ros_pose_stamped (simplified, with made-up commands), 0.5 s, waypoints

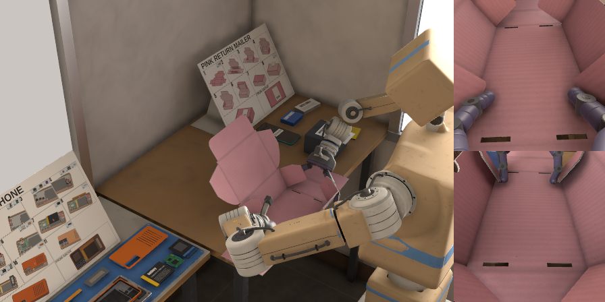R 407 -116 821, -1 82 -58, 100 0 -1, 126, tips 0 -102 126, 0 103 128. L 404 54 815, 2 -83 -56, -100 -2 0, 87, tips 0 54 146, 0 -49 147. Base. Camera -374 1376 2135, 48 -67 -57, -81 -59 0
right_pose: {position: {x: 0.4067, y: -0.1158, z: 0.8215}, orientation: {x: -0.628, y: -0.628, z: -0.322, w: 0.327}}
right_gripper: {position: 0.1261}
right_thumb: {thumb_x: 0.0000, thumb_y: -0.1017, thumb_z: 0.1261}
right_index: {index_x: 0.0000, index_y: 0.1035, index_z: 0.1276}
left_pose: {position: {x: 0.4036, y: 0.0539, z: 0.8153}, orientation: {x: 0.631, y: -0.619, z: 0.335, w: 0.325}}
left_gripper: {position: 0.0872}
left_thumb: {thumb_x: 0.0000, thumb_y: 0.0543, thumb_z: 0.1461}
left_index: {index_x: 0.0000, index_y: -0.0495, index_z: 0.1466}
base: {forward: 0.0000, left: 0.0000, turn_left: 0.000}

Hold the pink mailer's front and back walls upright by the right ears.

right_pose: {position: {x: 0.4071, y: -0.1130, z: 0.8275}, orientation: {x: -0.624, y: -0.633, z: -0.321, w: 0.328}}
right_thumb: {thumb_x: 0.0000, thumb_y: -0.0841, thumb_z: 0.1372}
right_index: {index_x: 0.0000, index_y: 0.0751, index_z: 0.1450}
left_pose: {position: {x: 0.4022, y: 0.0530, z: 0.8072}, orientation: {x: 0.634, y: -0.620, z: 0.331, w: 0.323}}
left_gripper: {position: 0.0925}
left_thumb: {thumb_x: 0.0000, thumb_y: 0.0553, thumb_z: 0.1456}
left_index: {index_x: 0.0000, index_y: -0.0542, index_z: 0.1470}
